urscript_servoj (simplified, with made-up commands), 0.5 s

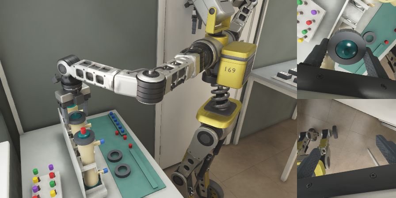R joints 9 120 25 122 -50 100 -148, 275 -318 1226, 3 -7 -100, 13 -99 7, 110. L joints 83 95 -79 87 -88 90 163, 339 580 1038, 7 -1 -100, -16 -99 0, 68. Torso joints 465. Base. Camera -291 1003 1503, 50 -72 -48, -82 -58 1
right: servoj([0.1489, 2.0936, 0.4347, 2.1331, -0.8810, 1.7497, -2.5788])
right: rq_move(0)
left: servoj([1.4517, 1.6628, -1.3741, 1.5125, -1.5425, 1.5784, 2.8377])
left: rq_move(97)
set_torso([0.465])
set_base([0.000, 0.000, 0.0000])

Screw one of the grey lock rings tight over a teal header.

right: servoj([0.1471, 2.0955, 0.4358, 2.1326, -0.8801, 1.7484, -2.5787])
left: servoj([1.4391, 1.6173, -1.3704, 1.4765, -1.5707, 1.6369, 2.8438])
left: rq_move(128)
set_base([0.000, 0.000, -0.0001])
